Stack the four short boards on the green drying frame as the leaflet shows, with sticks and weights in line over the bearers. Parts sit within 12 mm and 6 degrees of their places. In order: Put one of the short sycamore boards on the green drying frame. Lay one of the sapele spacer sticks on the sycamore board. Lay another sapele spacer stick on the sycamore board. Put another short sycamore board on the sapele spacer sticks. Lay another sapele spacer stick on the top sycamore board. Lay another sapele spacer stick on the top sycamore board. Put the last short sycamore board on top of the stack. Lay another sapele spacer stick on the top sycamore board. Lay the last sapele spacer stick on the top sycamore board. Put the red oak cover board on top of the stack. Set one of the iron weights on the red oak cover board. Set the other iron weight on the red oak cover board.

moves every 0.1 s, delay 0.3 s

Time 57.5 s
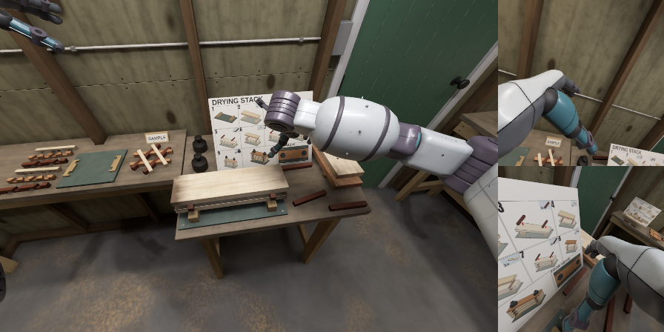C546 R541620389493599515590499544119t522471643i530645644m506645645e623569319 L394521375567553552545527415119t521514652i530370654m506370654e362602270

R511532503499511499500e493507503
R505524501
R502512500500501499500
hold
hold
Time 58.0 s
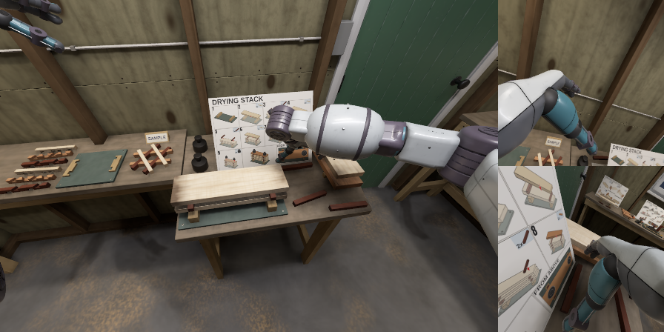C546 R550637392499599514598498519119t522471643i530645644m506645645e620567322 L394520375567553552545527415119t521514652i530370654m506370654e362601270

R500500500
hold
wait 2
R498506500500500501500
R496512500
R497518500
